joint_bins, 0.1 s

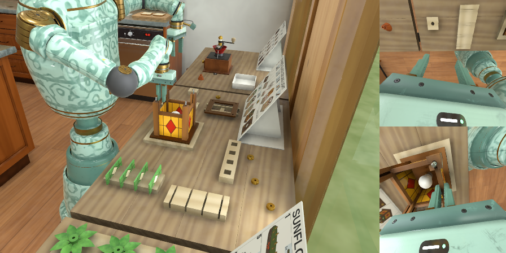R joints 73 11 -84 106 111 -121 43, 359 16 961, 0 0 -100, -100 0 0, 9. L joints 97 94 -93 133 123 -108 -121, 305 400 1041, 2 1 -100, -24 -97 -1, 64. Torso joints 375. Base. Camera 736 -993 1468, -21 83 -51, 97 26 3

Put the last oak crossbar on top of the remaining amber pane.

126 128 127 128 125 129 127 0 128 128 128 128 128 128 128 149 128 128 128 128
